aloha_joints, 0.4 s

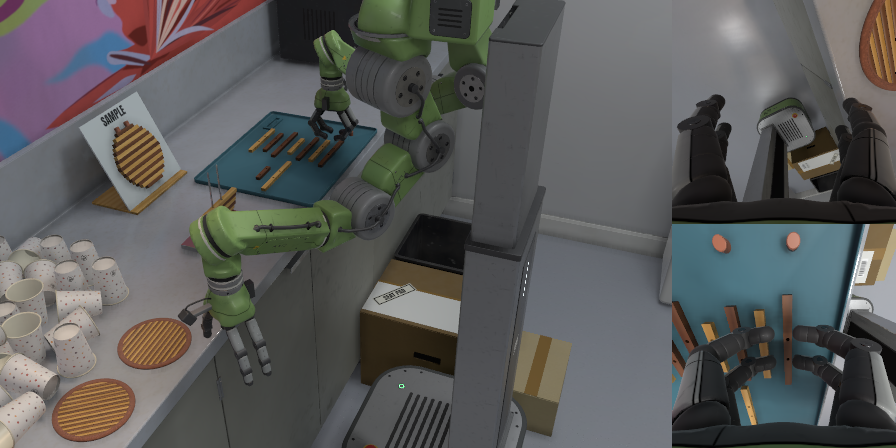R joints 18 -34 83 59 129 137 -70, 420 -306 41, 0 1 -100, -100 0 0, 17, tips 18 -16 130, 18 16 130, -18 17 131, -18 -17 131. L joints 62 -29 74 66 123 144 -149, 251 517 43, 0 0 -100, 87 -50 0, 126, tips 18 74 147, 18 -74 147, -18 -74 147, -18 74 147. Torso joints 774. Base. Camera -308 1288 940, 34 -75 -56, -92 -40 -3
[1.082, -0.498, 1.286, 1.146, 2.148, 2.515, -2.599, 1.00, 0.018, 0.074, 0.147, 0.018, -0.074, 0.147, -0.018, -0.074, 0.147, -0.018, 0.074, 0.147, 0.317, -0.602, 1.443, 1.031, 2.247, 2.390, -1.218, 0.13, 0.018, -0.016, 0.130, 0.018, 0.016, 0.130, -0.018, 0.017, 0.131, -0.018, -0.017, 0.131, 0.774, 0.000, 0.000, 0.000]

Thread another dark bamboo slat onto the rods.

[1.082, -0.498, 1.286, 1.147, 2.148, 2.515, -2.598, 1.00, 0.018, 0.074, 0.147, 0.018, -0.074, 0.147, -0.018, -0.074, 0.147, -0.018, 0.074, 0.147, 0.391, -0.569, 1.383, 1.022, 2.287, 2.318, -1.244, 0.14, 0.018, -0.016, 0.130, 0.018, 0.016, 0.130, -0.018, 0.016, 0.131, -0.018, -0.017, 0.131, 0.774, 0.000, 0.000, 0.000]
